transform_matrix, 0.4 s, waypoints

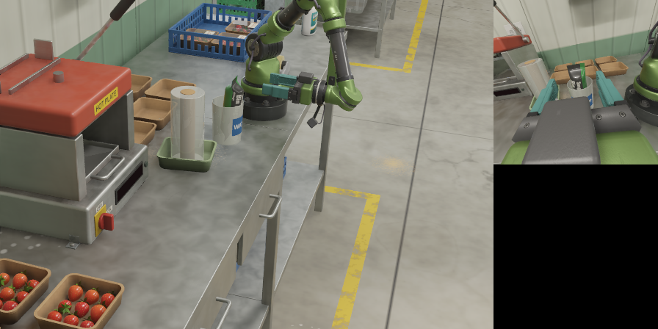R 241 83 192, 0 -100 3, -100 0 0, 76. Camera 2090 504 938, -86 -22 -47, -27 96 4
matrix: 0.004 -1.000 -0.001 0.241 0.033 0.002 -0.999 0.083 0.999 0.004 0.033 0.192; gripper: 0.076

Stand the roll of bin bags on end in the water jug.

matrix: 0.005 -1.000 -0.001 0.241 0.037 0.001 -0.999 0.084 0.999 0.005 0.037 0.192
